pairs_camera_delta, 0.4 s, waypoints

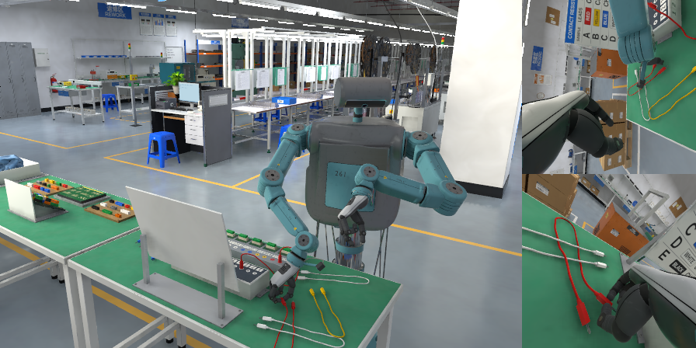R 69 435 1409, -1 96 29, -89 12 -43, 0, tips 18 35 107, 19 56 107, 6 43 67. L 300 208 1303, 24 93 -26, 90 -12 41, 14, tips 15 -26 125, 15 -68 126, 6 -44 74. Base. Camera 832, 1 -96 -28

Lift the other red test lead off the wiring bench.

R: position x=+6 y=-76 z=-10 rotation rx=-1.1 ry=-2.4 rz=+0.5 grip=-1 thumb thumb_x=+2 thumb_y=+19 thumb_z=-12 index index_x=+3 index_y=-15 index_z=-10 middle middle_x=+0 middle_y=+1 middle_z=-3 | L: position x=+0 y=+0 z=+0 grip=-1 thumb thumb_x=+0 thumb_y=+0 thumb_z=+0 index index_x=+0 index_y=+0 index_z=+0 middle middle_x=+0 middle_y=+0 middle_z=+0
